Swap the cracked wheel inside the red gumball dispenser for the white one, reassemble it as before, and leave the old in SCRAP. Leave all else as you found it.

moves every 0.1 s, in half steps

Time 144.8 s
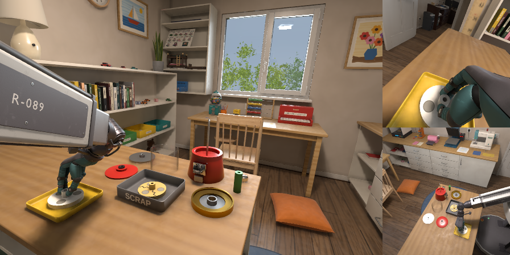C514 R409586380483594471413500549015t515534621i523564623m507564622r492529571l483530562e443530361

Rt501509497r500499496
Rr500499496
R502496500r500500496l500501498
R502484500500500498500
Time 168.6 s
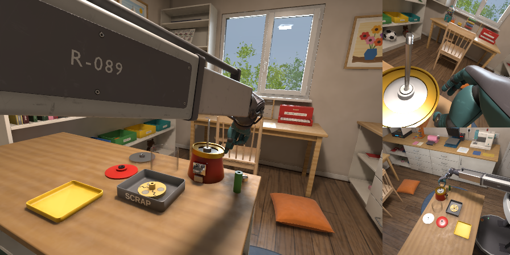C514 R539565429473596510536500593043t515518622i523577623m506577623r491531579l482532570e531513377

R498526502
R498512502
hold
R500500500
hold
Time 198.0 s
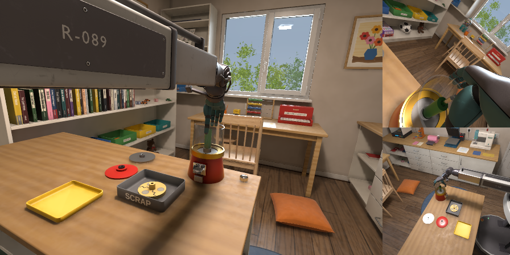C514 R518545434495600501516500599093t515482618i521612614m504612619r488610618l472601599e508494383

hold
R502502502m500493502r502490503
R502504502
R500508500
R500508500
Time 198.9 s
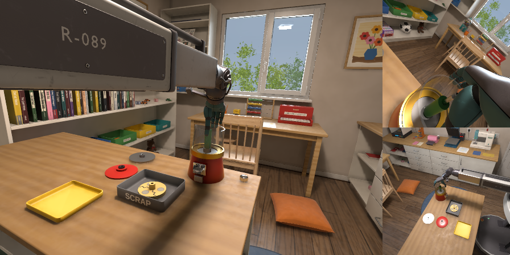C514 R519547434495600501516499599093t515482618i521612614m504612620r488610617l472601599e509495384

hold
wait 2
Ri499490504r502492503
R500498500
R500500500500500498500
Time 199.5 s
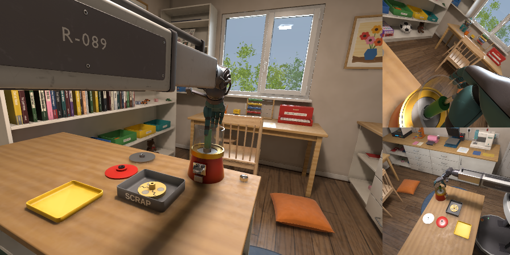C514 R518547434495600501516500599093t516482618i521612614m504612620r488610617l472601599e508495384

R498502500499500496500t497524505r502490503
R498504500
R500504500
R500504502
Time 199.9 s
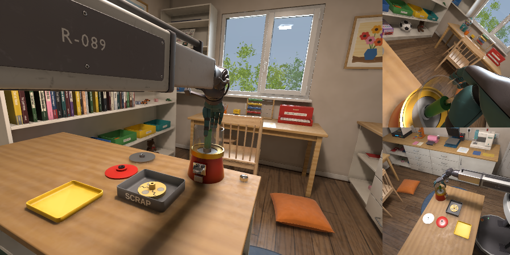C514 R518548434497600501516500599093t516482618i521612614m504612620r488609617l472601599e507496384

Rr502492503
hold
R502504500
Rr502490503
hold
Rt498523505i499492503m501494501r501491503
Rt498509503i500497502m500498501r501497501
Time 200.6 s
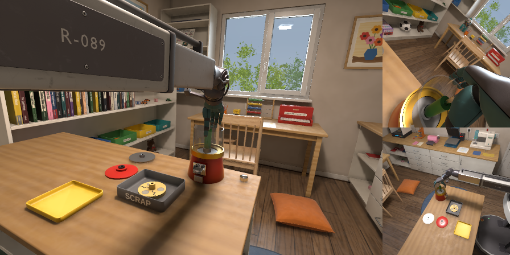C514 R518548434497600501516499599093t515481618i521614614m504613619r488610617l472601599e507496384

R500502502t500499500i500501500m500501500r500501500
Rr500501500l500501499
Rt498499499i500500499m500500499r500501500
R502500500t499500499i500500499m500501499r500501499l500502499
Rt499499499i500502498m500502498r500501498l500503498
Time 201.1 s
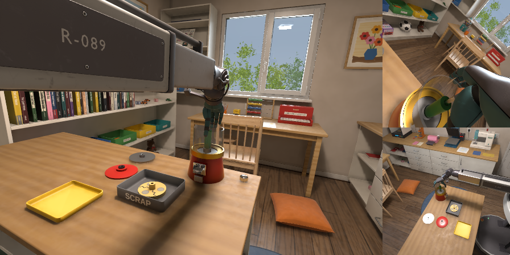C514 R518548434497600501516500599093t515479617i521615613m504614619r487613616l472602598e507496384

Rt500494497i500505496m500507495r500506495l500507495
R500498502t498491494i500507494m500508493r500509493l500511491
R500490502t500492491i500507494m500509493r500511492l499513488
R500480500t500496494m500505495
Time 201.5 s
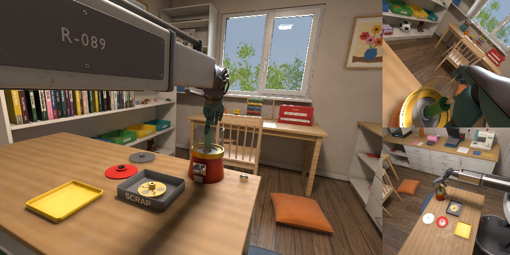C514 R518546434497600501516500599093t513470611i521622607m504624611r487623608l471616587e507495384

R502464500t502499498m500502498l499505495
R502448500
R502438500t501500500
R500440500
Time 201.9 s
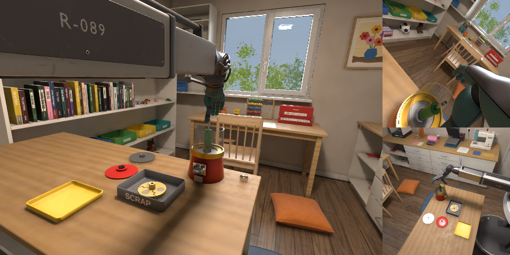C514 R518535434497600501516500599093t515470610i522624606m504624610r487625606l470618584e507487384

R500450502i500499500
R500466502
R502482500
R502494500
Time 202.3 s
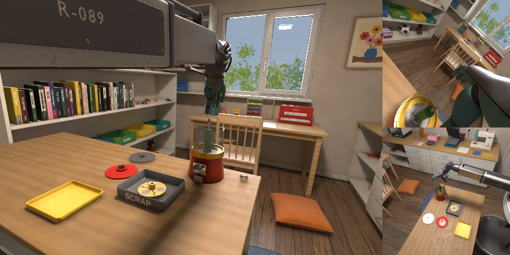C514 R518529434497600501516500599093t515470610i522623606m504624610r487625606l470618584e507480384

hold
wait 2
Rt500501502i499499502m500497502
Rt501505507i497493507m500477507r500489506l500497504
Rt501512510i496486510m500443503r500450509l501475517
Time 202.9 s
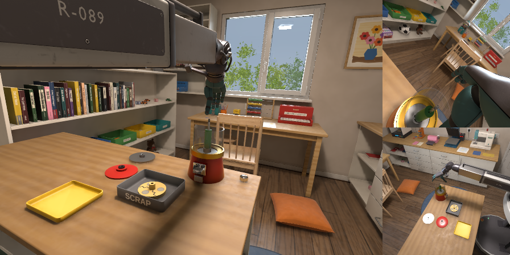C514 R518529434497600501516500599093t515473614i520619610m504610615r487618610l470616587e507480384

Rt501515509i495483510m502426485r502423492l506439515
Rt501513506m502441476r503423466l510424489
Rt502509503m503469477r501456468l509442473
Rt500504501r501483477l505474473
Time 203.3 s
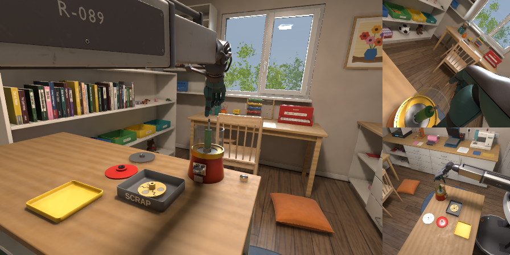C514 R518529434497600501516500599068t517489623i515604618m506541593r490534585l479537581e507480384

Rt498502499m501495492l503493489
Rm500496495r501498494l502499496
R500488500r501499497l501499498
R498474502t500502500i500499501m500499498l502499496
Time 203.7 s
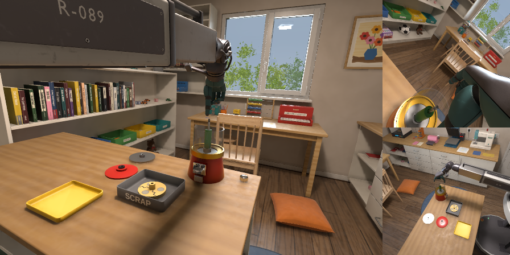C514 R518527434497600501516500599064t515490622i515604618m506536587r491532579l480533573e507479384

R487466507t500505500i500496501
R474468512500500502500t500508500i500493502
R456492522t500510500i500491503
R437522531501500504500t500510499i500491502
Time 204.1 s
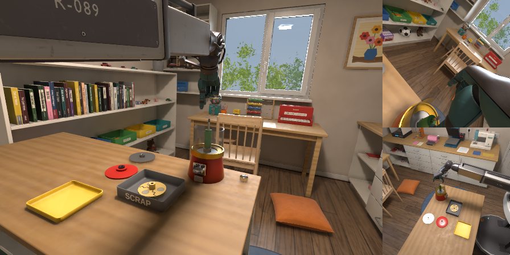C514 R511523438496600501516500599051t515500622i515596621m506536587r492532579l482532571e503475386

R426546537499500506500t500511493i500491498
R421558539500500508500t500511487i500490491
R419560539501500506500t500510487i500489486
R417562539501500506500t501509491i501489487
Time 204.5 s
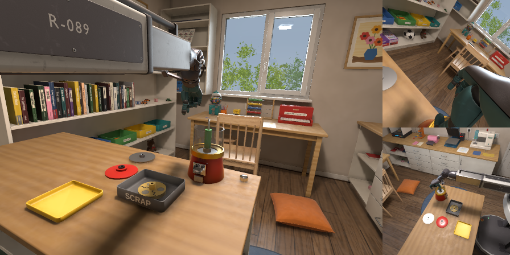C514 R494535446492600501516500599030t516514609i515582611m506536587r492532579l482532571e491484393

R419560539501500506500i501496493
R419562539502500508500t501505497i501497496
R419562539502500508500t500501499i500500499
R417562541502500508500t500505499i500495498m500499498r500499497l501500498
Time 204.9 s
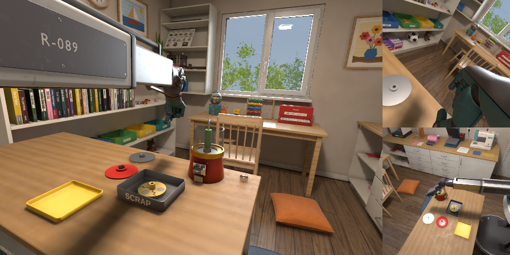C514 R476549454487599501517501599022t517519606i516578605m506536587r492532578l482532571e478496400

R419560539501500506500t500501500i500499500m500500501r500500499l501500500
R419560539501500506500t500504499i500495499m500499499r500499498l501500499
R421560539501500506500t500499500i500500501m500501501r500500501l500500501
R421562539502500508500
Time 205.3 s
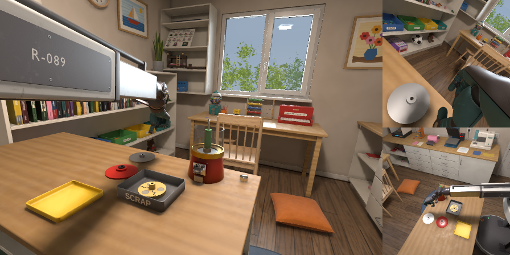C514 R458562463483599502516501599018t516522605i517575605m506536586r492531578l482532570e464507408

R428570535i500502500
R439582530501498506500
R456588522t500499500
R474588514
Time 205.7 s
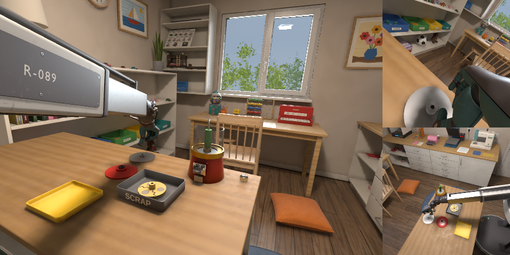C514 R446579468480598502516501599021t516520606i517576605m506537587r492531578l482532570e454522415

R489574505
R498554500
R502528500
R502510500
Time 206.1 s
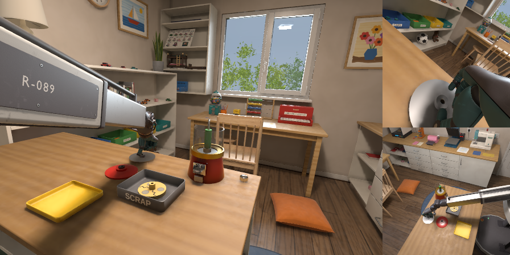C514 R445589469480598502516501599021t517520606i517576605m506537587r492531578l482532570e453533416

hold
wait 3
R504498501
hold
hold
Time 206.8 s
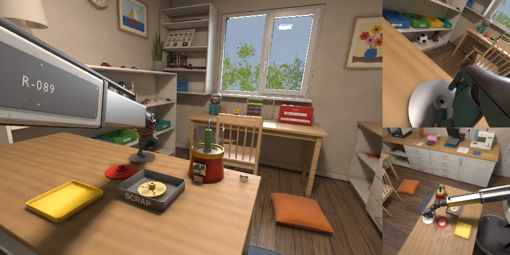C514 R445589469480598503516501599021t517520606i517576605m506537587r492531578l482532570e453533416

R502498500
hold
R502500500
R502510498500502502500
R500522498t500501499i500499500
R500526498t500504498i500496500
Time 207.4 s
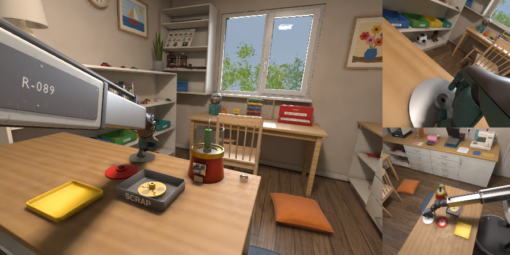C514 R445591469479598503517501599021t517520605i517576605m506537587r492531578l482532570e453535415

R500524500t501507498i501492500
R502514500t501509499i501490500
R502506500t501504500i501495500
Ri500495500
